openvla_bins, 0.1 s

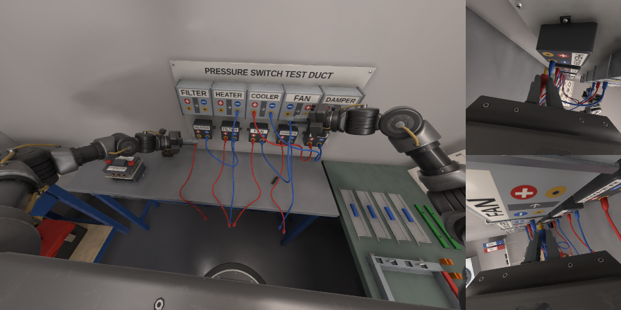R 221 -130 590, -77 -14 63, 42 63 66, 12. L -183 -57 746, 85 -3 53, 42 -56 -71, 12. Base. Head 6 49. Camera 1531, 0 -66 -75

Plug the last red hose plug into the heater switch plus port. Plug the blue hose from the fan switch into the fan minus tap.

128 125 130 128 128 128 1 128 128 128 128 128 128 1 128 128 128 128 128
